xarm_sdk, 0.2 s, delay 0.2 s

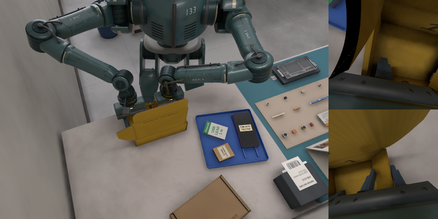R 460 -147 55, 43 14 -89, 34 -94 2, 42. L 361 -11 16, 12 5 -99, 35 -94 0, 0. Base. Camera 864 -17 865, -52 -2 -86, -2 100 -1
right.set_servo_cartesian([460.2, -147.0, 54.5, 178.6, -27.0, 20.4])
right.set_gripper_position(323)
left.set_servo_cartesian([360.5, -11.1, 15.7, -179.9, -7.4, 20.3])
left.set_gripper_position(0)
base.move(0.0, 0.0, 0.0)

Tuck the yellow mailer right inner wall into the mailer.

right.set_servo_cartesian([458.8, -143.5, 48.0, 179.7, -26.4, 20.2])
right.set_gripper_position(307)
left.set_servo_cartesian([360.6, -11.1, -1.2, -180.0, -7.2, 20.3])
left.set_gripper_position(2)
